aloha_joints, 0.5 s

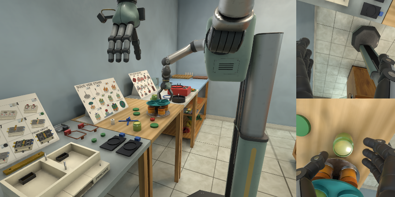R joints 97 72 -122 108 -64 -6 -66, 427 -424 88, 2 0 -100, -98 -18 -2, 66, tips 0 -43 145, 23 41 146, 0 41 147, -23 41 147. L joints 8 136 6 120 -75 46 -144, 366 423 461, 0 0 -100, 0 -100 0, 126, tips 0 76 145, 23 -74 147, 0 -74 147, -23 -74 147. Torso joints 867. Base. Camera 149 901 466, 30 -91 -27, -95 -31 -2
[0.134, 2.375, 0.104, 2.091, -1.309, 0.806, -2.521, 1.00, 0.000, 0.076, 0.145, 0.023, -0.074, 0.147, 0.000, -0.074, 0.147, -0.023, -0.074, 0.147, 1.691, 1.257, -2.133, 1.885, -1.115, -0.107, -1.153, 0.52, 0.000, -0.043, 0.145, 0.023, 0.041, 0.146, 0.000, 0.041, 0.147, -0.023, 0.041, 0.147, 0.867, 0.000, 0.000, 0.000]

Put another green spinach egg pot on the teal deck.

[0.135, 2.391, 0.108, 2.076, -1.318, 0.826, -2.537, 1.00, 0.000, 0.076, 0.145, 0.023, -0.074, 0.147, 0.000, -0.074, 0.147, -0.023, -0.074, 0.147, 1.614, 1.202, -2.146, 1.833, -1.031, -0.125, -1.155, 0.52, 0.000, -0.042, 0.145, 0.023, 0.042, 0.146, 0.000, 0.042, 0.147, -0.023, 0.041, 0.147, 0.859, 0.000, 0.000, 0.000]
